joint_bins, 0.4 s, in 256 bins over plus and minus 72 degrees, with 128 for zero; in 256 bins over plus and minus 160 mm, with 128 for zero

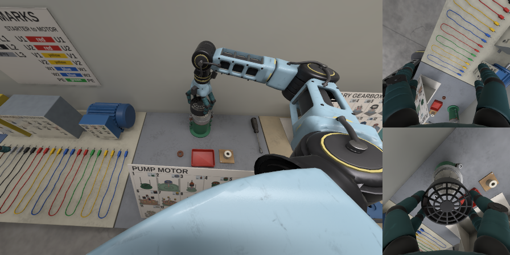R joints 73 56 -75 104 -99 93 25, 472 -246 235, 0 1 -100, -93 -37 -1, 77, tips 19 -45 131, 19 48 131, -19 48 131, -19 -45 131. L joints 136 83 -123 113 -80 100 29, 398 383 354, 0 0 -100, 100 0 0, 112, tips 19 66 131, 19 -66 131, -19 -66 131, -19 66 131. Torso joints 848. Base. Head -26 57. Camera 115 -30 684, 49 -23 -84, -43 -90 0

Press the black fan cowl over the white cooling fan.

127 130 128 126 127 126 125 141 128 128 128 128 128 128 128 128 128 128 128 128 128 128 128 128 128 128 128 255 128 128 128 128 128 128 128 128 128 128 128 128 128 128 128 128 128 128
